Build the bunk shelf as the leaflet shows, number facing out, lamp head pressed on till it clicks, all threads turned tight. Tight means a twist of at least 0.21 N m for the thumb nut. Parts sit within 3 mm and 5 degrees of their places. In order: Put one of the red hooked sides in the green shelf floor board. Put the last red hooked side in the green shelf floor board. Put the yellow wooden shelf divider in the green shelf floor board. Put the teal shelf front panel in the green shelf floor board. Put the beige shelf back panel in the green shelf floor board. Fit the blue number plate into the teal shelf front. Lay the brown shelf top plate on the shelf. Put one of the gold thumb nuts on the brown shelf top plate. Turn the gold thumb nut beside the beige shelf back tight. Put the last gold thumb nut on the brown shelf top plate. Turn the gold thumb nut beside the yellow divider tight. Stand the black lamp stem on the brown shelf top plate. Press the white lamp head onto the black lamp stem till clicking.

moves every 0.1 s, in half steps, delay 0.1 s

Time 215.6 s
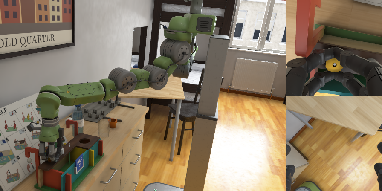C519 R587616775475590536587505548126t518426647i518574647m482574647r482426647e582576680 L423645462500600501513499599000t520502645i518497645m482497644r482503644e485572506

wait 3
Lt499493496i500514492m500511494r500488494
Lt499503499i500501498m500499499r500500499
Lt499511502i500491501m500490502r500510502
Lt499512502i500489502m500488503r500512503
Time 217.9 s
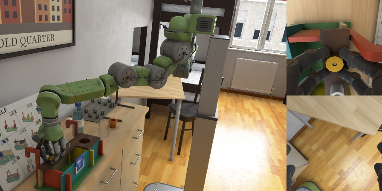C519 R588616775475590536587505548126t518426647i518574647m482574647r482426647e582576680 L423644462500600501406499534013t518514647i518485647m482486647r482515647e484566506

hold
Lt500497500i500503500m500503500r500497500
Lt500494500i500506500m500506500r500494500
hold
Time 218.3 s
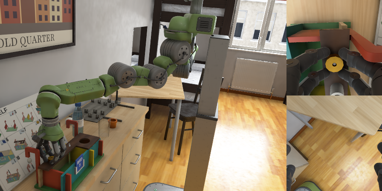C519 R588616775475590536587505548126t518426647i518574647m482574647r482426647e582576680 L423644462500600501406499534008t518512647i518487647m482488647r482512647e484566506

L502498500t500494500i500506500m500506500r500494500
L502498500500504500500t500494500i500506500m500506500r500494500
L502498500500534500500t500497498i500504498m500505498r500496498
L502498500500570502500t500492496i500512494m500512494r500488494
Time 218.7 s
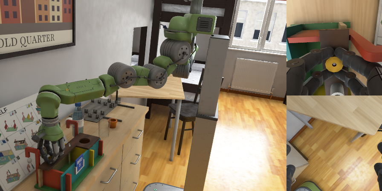C519 R588616775475590536587505548126t518426647i518574647m482574647r482426647e582576680 L423644462500600501410499543000t519507647i518492648m482492648r482508648e484566506

L502498500500588502500t500490494i500516491m500516491r500484491
L502496500500592502500t500489494i500516491m500516491r500484491
L502496500500592502500t500489494i500518491m500517491r500482491
L502496500498592502500t500488493i500520489m500518489r500480489
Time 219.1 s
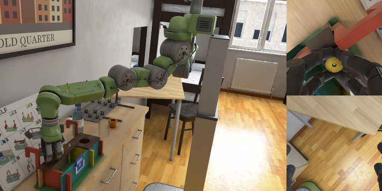C519 R587616775475590536587505548126t518426647i518574647m482574647r482426647e582576680 L423645462500600501455499589000t519505645i518494646m482495645r482506646e484569506

L502496500498592502500t499488493m500519489r500479488
L502496500500588500500t499487493i500521488m500520489
L502496500500558500500
L502496500500524500500t500489494i500519490m500517491r500482490
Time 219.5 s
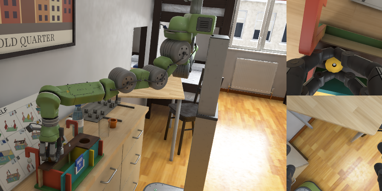C519 R587616775475590536587505548126t518426647i518574647m482574647r482426647e582576680 L423645462500600501509499600000t519504645i518494646m482495645r482506646e485571506

Lt500494497i500513494m500513494r500486493
hold
Le506546504
Le506546504
L502494500
L502492502r500487494
Lt499493497
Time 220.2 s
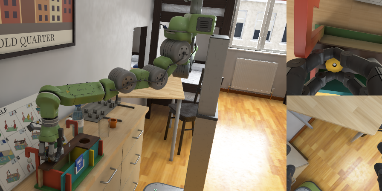C519 R587616775475590536587505548126t518426647i518574647m482574647r482426647e582576680 L423645462500600501513499599000t519503644i518496645m482498644r482505645e485572506

Li500514493m500512494r500485493
Li500513493m500511494r500487493
Lt499492496i500515492m500513493r500484492
Lt499493497i500514493m500511494r500486493
Lt499500499i500505497m500503498r500495497
Lt499509501i500495500m500492501r500505500
Lt499512502i500490501m500488502r500510501
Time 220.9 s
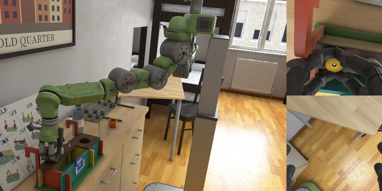C519 R587616775475590537587505548126t518426647i518574647m482574647r482426647e582576680 L423644462500600501513499599000t519503645i518495645m482497645r482505646e485572506

Lt499512502i500489501m500487502r500510501
Lt500508501i500491501m500489502r500509501
Lt500502500i500497500m500496500r500503500
Lt500499500m500501500
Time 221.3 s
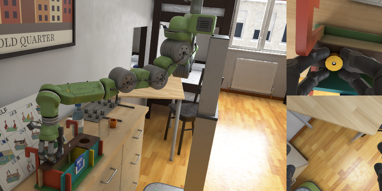C519 R588616775475590536588505548126t518426647i518574647m482574647r482426647e582576680 L423644462500600501513499599016t518516647i518484646m482483647r482516647e485571506

L502500498500482500500i500501500m500502500r500499500
L504500498500448500500r500499500
L504498500500420500500r500499500
L504498502500410500500i500501500
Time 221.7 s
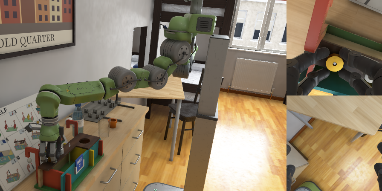C519 R587616775475590536587505548126t518426647i518574647m482574647r482426647e582576680 L423644462500600501488499599014t518515647i518485646m482485647r482515647e484570506

L502498500500408500500
L502500500500408500500
L502498500500408498500
L502498500500408498500
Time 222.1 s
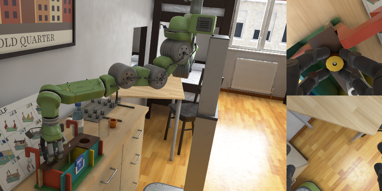C519 R588616775475590536587505548126t518426647i518574647m482574647r482426647e582576680 L423644462500600501429499570013t518515647i518486646m482485647r482515646e484567506

L502498500500424500500
L502500502500460500500
hold
hold
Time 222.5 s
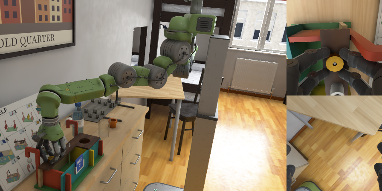C519 R588616775475590536587505548126t518426647i518574647m482574647r482426647e582576680 L423644462500600501406500533013t518515647i518486646m482485647r482515646e484566506

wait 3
L502500498
hold
L502500500
hold
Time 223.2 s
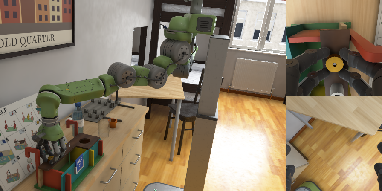C519 R588616775475590536587505548126t518426647i518574647m482574647r482426647e582576680 L423644462500600501406500534013t518515647i518486646m482485647r482515646e484566506

hold
Lt500498500i500501500m500503500r500498500
Lt500495500i500504500m500505500r500495500
Lm500505500
Lt500495500i500504500m500506500r500495500
Lt501500500i500504500m500506500r500495500
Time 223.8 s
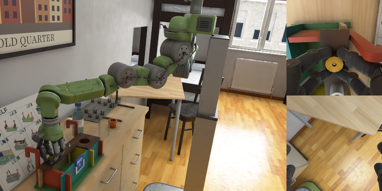C519 R588616775475590536588505548126t518426647i518574647m482574647r482426647e582576680 L423644462500600501406500534005t518510647i518489646m482490647r482510647e484566506

Li500504500m500501499r500495500
Lt500501500i500504500m500500499r500500499
Lt499496499i500503499m500506498r500495498
Lt499490496i500511495m500515494r500487494
Lt500488495i500516492m500519492r500482492
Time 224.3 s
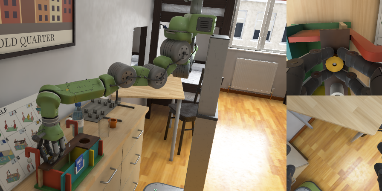C519 R588616775475590536587505548126t518426647i518574647m482574647r482426647e582576680 L423644462500600501406500534003t519511647i518492647m482491647r482509647e484566506

L502498500500504500500
L502496500500534502500t500492496m500516492
L502496500500570502500
L502496500500588502500
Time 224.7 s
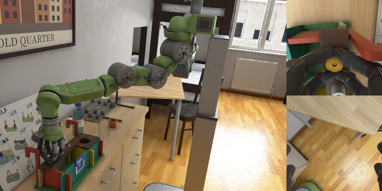C519 R587616775475590536587505548126t518426647i518574647m482574647r482426647e582576680 L423644462500600501413499549000t519506645i518494646m482496646r482507646e484567506

L502498500500592500500t500491496i500515493m500516492r500483492
L502496500500592500500t500490495i500517491m500518490r500481490
L502496500500592502500t500488494i500519490m500520489r500478489
L502498500500592502500i500520489m500521488r500477488
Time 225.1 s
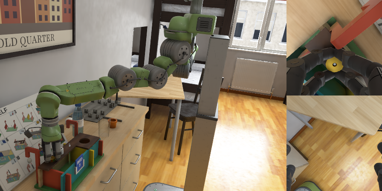C519 R587616775475590536587505548126t518426647i518574647m482574647r482426647e582576680 L423644462500600501455499589000t519505645i518494646m482496646r482507646e484569506

L502496500500590502500t499488494m500522488
L502496500500560500500
Le504548504
Lt500492496i500514493m500516492r500483492e506548504
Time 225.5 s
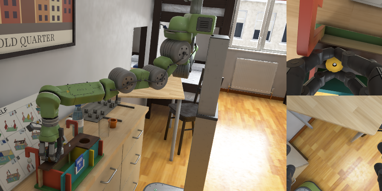C519 R587616775475590536588505548126t518426647i518574647m482574647r482426647e582576680 L423644462500600501513499599000t519505645i518494646m482496646r482507646e484571506

Lm500515492
hold
Lr500483492
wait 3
Lt499493497i500513494m500514493r500485493
Lt499499499i500505497m500505497r500493496
Lt499506501i500496500m500494500r500503499
L504496502t500509501i500492501m500490501r500507500
Lt500509501i500492501m500491501
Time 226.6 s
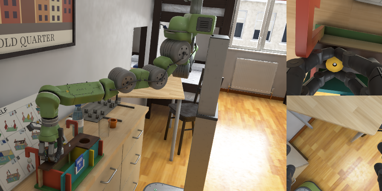C519 R587616775475590536588505548126t518426647i518574647m482574647r482426647e582576680 L423644462500600501513499599000t519508646i518492646m482493646r482509646e485571506

Lt500507501i500493501m500492501r500506501
L502498500t500502500i500498500m500497500r500503500
Lt500499500r500501500
L500498500500484500500
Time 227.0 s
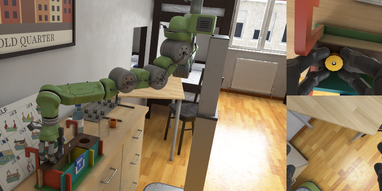C519 R588616775475590536587505548126t518426647i518574647m482574647r482426647e582576680 L423644462500600501513499599015t519516646i518485647m482485647r482515646e485571506

L502498500500448500500
L502498500500420500500
L504500500500408500500
L502498500500408500500
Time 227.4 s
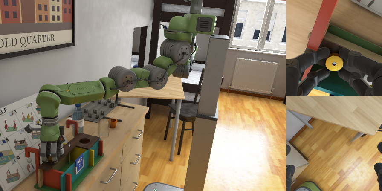C519 R587616775475590536587505548126t518426647i518574647m482574647r482426647e582576680 L423644462500600501480499598013t519515646i518485646m482485647r482515646e484570506

L502498500500408500500
L502498500500408500500
L502498500500408498500
L502500500500426498500
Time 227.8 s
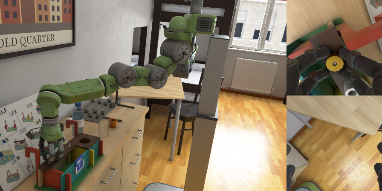C519 R588616775475590536587505548126t518426647i518574647m482574647r482426647e582576680 L423644462499600501423499563013t519514646i518485646m482485647r482515646e484566506

L500498500500460500500
hold
hold
hold
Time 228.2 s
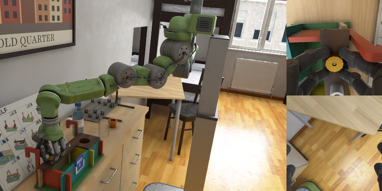C519 R587616775475590536587505548126t518426647i518574647m482574647r482426647e582576680 L423644462500600501406499533013t519514646i518485646m482485647r482515646e484566506

hold
hold
L502500500
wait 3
Lt500495500i500505500m500505500r500495500
hold
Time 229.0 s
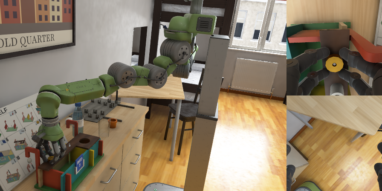C519 R588616775475590536587505548126t518426647i518574647m482574647r482426647e582576680 L423644462500600501406499534013t519514646i518485646m482485647r482515646e484566506

Lt500495500i500505500m500505500r500495500
Lt500495500i500505500m500505500r500495500
Lt499500500i500505500m500505500r500495500
Lt500499499i500501499m500502499r500498499
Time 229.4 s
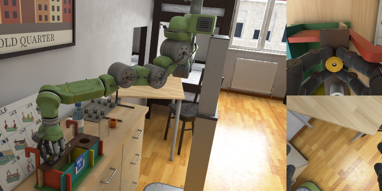C519 R588616775475590536587505548126t518426647i518574647m482574647r482426647e582576680 L423644462500600501406499534003t519509647i518490647m482490647r482510647e484566506

Lt500494497i500509495m500510495r500491495
Lt500487494i500516491m500517491r500482491
Lt500484492i500522488m500522488r500477488
L502496500
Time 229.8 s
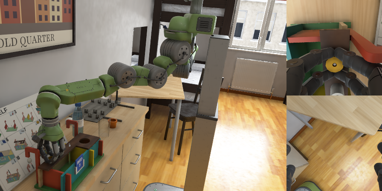C519 R587616775475590536588505548126t518426647i518574647m482574647r482426647e582576680 L423645462500600501406499534000t519505645i518494645m482495645r482507645e484566506

L502496500500516500500
L502496500500552502500
L502496500500582502500
L502496500500592502500
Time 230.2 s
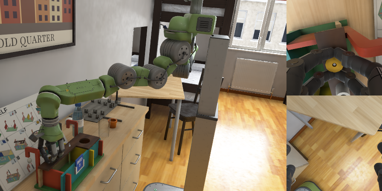C519 R587616775475590536587505548126t518426647i518574647m482574647r482426647e582576680 L423645462500600501422499563000t519505645i518494645m482496645r482506645e484568506

L502496500500592502500
L502496500500592502500
L502496500498592500500
L502496500498592502500
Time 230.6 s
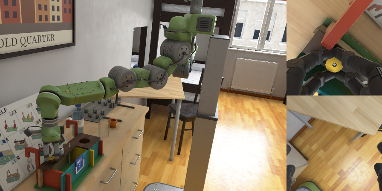C519 R587616775475590536587505548126t518426647i518574647m482574647r482426647e582576680 L423645462500600501471499596000t519505645i518494645m482496645r482506645e484570506

L502496500500576502500
L502496500500540500500
hold
hold
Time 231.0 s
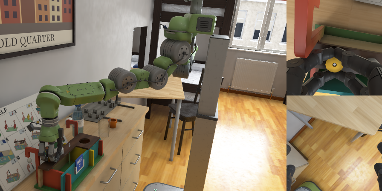C519 R587616775475590536588505548126t518426647i518574647m482574647r482426647e582576680 L423645462500600501514499599000t519505645i518494645m482496645r482506645e484572506

Le506546504
hold
L502494500
Le506546504
Le506546504
Le506546504
Le506546504
Le506546504
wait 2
Lt499489495i500518491m500516491r500482490
Lt499497498i500509496m500507496r500491495
Lt500506501i500497500m500495501r500503500
Lt500509501i500492501m500490502r500508501
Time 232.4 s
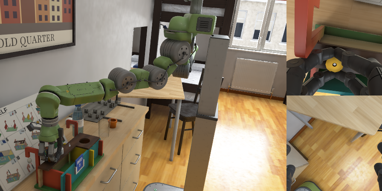C519 R587616775475590536587505548126t518426647i518574647m482574647r482426647e582576680 L423644462500600501513499599000t519505645i518494645m482495645r482507646e485572506

Li500492501
Lt500506501i500493501m500492501r500506501
L504500502t500502501i500497501m500497501r500502501
Lm500499500
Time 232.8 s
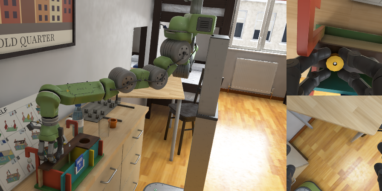C519 R588616775475590536587505548126t518426647i518574647m482574647r482426647e582576680 L423644462500600501513499599012t519514646i518486646m482486646r482514646e484571506

L502500500500482500500
L502498500500448500500i500501500
L502498500500420500500
L504498500502410500500r500500499
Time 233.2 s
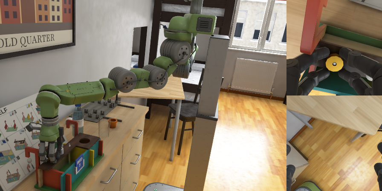C519 R587616775475590536587505548126t518426647i518574647m482574647r482426647e582576680 L423644462500600501489499599013t519515647i518485647m482485646r482515647e484570506

L502498500502408500500
L502500500500408500500
L502498500500408498500
L502498500500408498500
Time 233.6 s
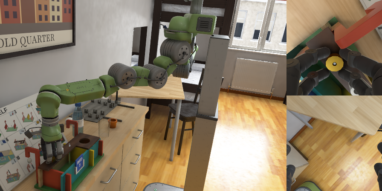C519 R588616775475590536587505548126t518426647i518574647m482574647r482426647e582576680 L423644462499600501429499570013t519515647i518486647m482485646r482515646e484566506

L502498502500424500500
L502498502500460500500
hold
hold
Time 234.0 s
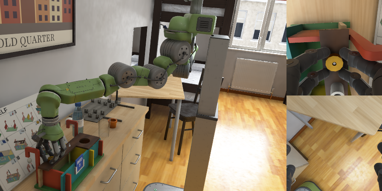C519 R587616775475590536587505548126t518426647i518574647m482574647r482426647e582576680 L423644462500600501406499534013t519515647i518486647m482485646r482515646e484566506

hold
hold
L502500500
L502502500
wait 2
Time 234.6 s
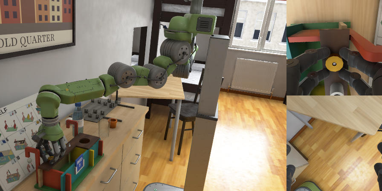C519 R588616775475590536587505548126t518426647i518574647m482574647r482426647e582576680 L423644462500600501406499534013t519515647i518486647m482485646r482515646e484566506

hold
Lt500494500i500505500m500505500r500496500
hold
Lt500494500i500505500m500505500r500496500
Lt500494500i500506500m500505500r500496500
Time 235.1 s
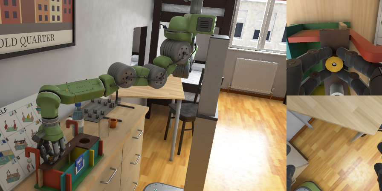C519 R588616775475590536587505548126t518426647i518574647m482574647r482426647e582576680 L423644462500600501406499534004t519510647i518489647m482489647r482512646e484566506

Lt500499499i500501499m500505500r500496500
Li500500499m500501500r500498500
Lt499493497i500509496m500508496r500493497
Lt499487495i500517493m500515492r500486493
L502498500500516500500t500487494i500518492m500516491r500484492
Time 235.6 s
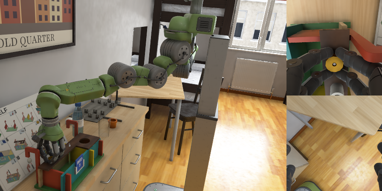C519 R588616775475590536587505548126t518426647i518574647m482574647r482426647e582576680 L423644462500600501406499534001t519508646i518491646m482491647r482510647e484566506

L502496500500552502500m500515493r500486493
L502496500500580502500t499489495i500517492m500515493r500487494
L502496500500592502500t499488494i500519490m500517491r500485492
L500496502500592502500t499487493i500521489m500518490r500483491
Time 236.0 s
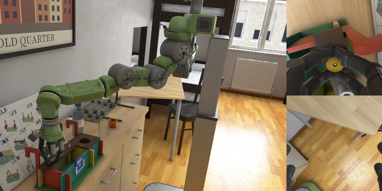C519 R587616775475590536587505548126t518426647i518574647m482574647r482426647e582576680 L423645462500600501422499563000t519504646i518493646m482495645r482506645e484568506

L502496502498592502500t499486492i500522488m500519489r500482490
L502496502498592502500
L502496502500594500500t499486493
L502496502500576500500
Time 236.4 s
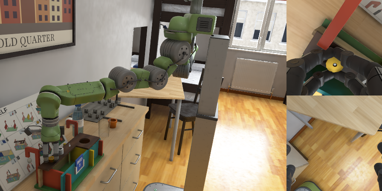C519 R587616775475590537587505548126t518426647i518574647m482574647r482426647e582576680 L423645462499600501479499598000t519504645i518493646m482495645r482506645e485571506

L502496502500540500500
Lt499488494i500519490m500517491r500485492
Lt499490495i500517492m500514493r500487494
Lt499489494i500519491m500516492r500485493
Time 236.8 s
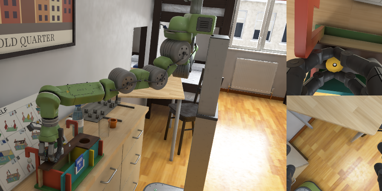C519 R587616775475590537587505548126t518426647i518574647m482574647r482426647e582576680 L423645462500600501514499599000t519504646i518493646m482495645r482506645e485572506

Lt499490495i500517492m500515493r500486494
Lt499497497i500509495m500506496r500494497
Lt499507500i500497499m500496500r500504500
Lt499510501i500492501m500491501r500508502
L504496500m500491501r500509502
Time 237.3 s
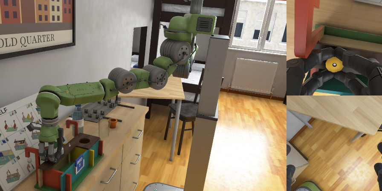C519 R587616775475590537588505548126t518426647i518574647m482574647r482426647e582576680 L423644462500600501513499599003t519510646i518491645m482491645r482508645e485572506

Lt500505501i500493501m500493501r500508502
Li500497500m500498501
Li500499500r500501500
L502498500500482500500r500499500
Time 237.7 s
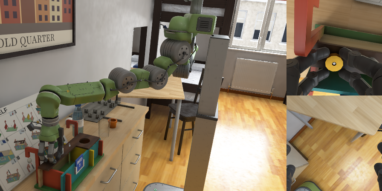C519 R588616775475590536588505548126t518426647i518574647m482574647r482426647e582576680 L423644462500600501513499599013t519515647i518485646m482485647r482516647e485572506

L502498500500448500500i500501500
L502498500500420500500
L502498500500410500500
L502498500500408500500
